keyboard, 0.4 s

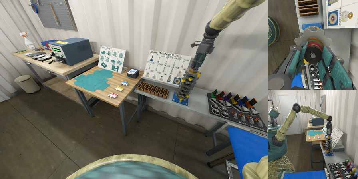R 462 287 628, 0 100 1, 77 -1 64, 35. Base. Camera 615, 0 64 76, 100 0 0

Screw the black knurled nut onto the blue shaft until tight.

> z33
